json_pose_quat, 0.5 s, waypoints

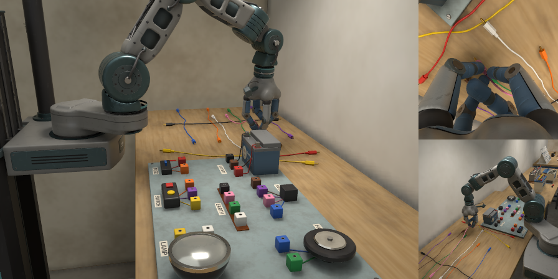R 588 24 923, -1 10 -99, -4 99 10, 0, tips 0 -22 159, 10 0 158, 0 -23 110, -10 0 158. Base. Camera 250 -1026 1247, 16 93 -32, 99 -17 1
{"arm": {"position": [0.588, 0.024, 0.923], "rotation": [0.002, 0.021, -0.998, -0.051], "gripper": 0.000, "thumb": [0.000, -0.022, 0.159], "index": [0.010, 0.000, 0.158], "middle": [0.000, -0.023, 0.110], "ring": [-0.010, 0.000, 0.158]}, "base": [0.000, 0.000, 0.000]}

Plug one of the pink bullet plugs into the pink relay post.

{"arm": {"thumb": [0.000, -0.017, 0.154], "index": [-0.002, 0.000, 0.149], "ring": [0.002, 0.000, 0.149]}}
